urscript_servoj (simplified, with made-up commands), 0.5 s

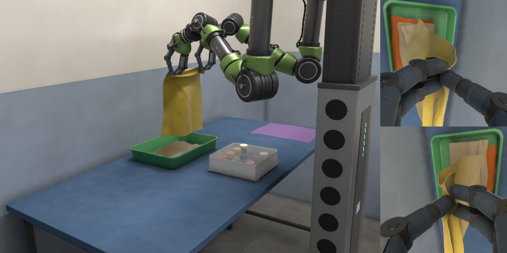R joints -24 -4 132 -23 -67 -160, 519 -98 393, 43 0 -90, -90 0 -43, 0, tips 0 3 142, 12 15 145, -12 15 145. L joints -24 -4 132 -24 -67 -160, 520 96 392, 42 0 -91, 91 0 42, 0, tips 0 5 141, 12 -7 145, -12 -8 144. Torso joints 795. Base. Camera -414 1234 555, 58 -77 -26, -80 -59 -3
right: servoj([-0.4138, -0.0688, 2.3063, -0.4067, -1.1637, -2.7953])
right: rq_move(255)
right: set_thumb([0.000, 0.003, 0.142])
right: set_index([0.012, 0.015, 0.145])
right: set_middle([-0.012, 0.015, 0.145])
left: servoj([-0.4192, -0.0616, 2.2979, -0.4145, -1.1700, -2.7861])
left: rq_move(255)
left: set_thumb([0.000, 0.005, 0.141])
left: set_index([0.012, -0.007, 0.145])
left: set_middle([-0.012, -0.008, 0.144])
set_torso([0.795])
set_base([0.000, 0.000, 0.0000])

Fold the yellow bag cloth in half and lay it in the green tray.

right: servoj([-0.4228, -0.1088, 2.2940, -0.4248, -1.1186, -2.7649])
right: set_thumb([0.000, 0.018, 0.132])
right: set_index([0.012, 0.000, 0.140])
right: set_middle([-0.012, 0.002, 0.140])
left: servoj([-0.4283, -0.1015, 2.2859, -0.4326, -1.1254, -2.7555])
left: set_thumb([0.000, -0.007, 0.134])
left: set_index([0.012, 0.006, 0.138])
left: set_middle([-0.012, 0.005, 0.138])
set_base([0.000, 0.000, -0.0001])
